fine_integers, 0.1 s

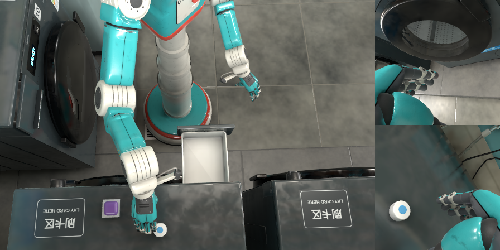R 369 -433 1063, 3 -3 -100, 71 -70 4, 63, tips 10 -8 81, 14 69 82, 3 70 83, -8 70 80, -19 69 68. L 299 55 775, 0 0 -100, -100 0 0, 63, tips 10 8 81, 14 -69 82, 3 -70 83, -8 -70 80, -19 -69 68. Camera 423 -383 1775, -18 20 -96, 73 68 1
36897,-43261,106308,28682,11949,231,6340,985,-768,8131,1393,6944,8210,261,6985,8272,-827,7008,8028,-1857,6865,6761,29923,5489,77492,22190,-22230,-53,6340,993,760,8134,1393,-6942,8211,266,-6973,8270,-829,-7025,8021,-1858,-6864,6761

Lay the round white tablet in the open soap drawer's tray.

36938,-43238,104913,28668,11941,273,6340,982,-761,8133,1394,6941,8211,259,6984,8273,-830,7005,8029,-1859,6863,6762,29923,5536,76075,22195,-22225,-28,6340,993,758,8134,1393,-6942,8211,266,-6973,8271,-829,-7025,8021,-1858,-6864,6761
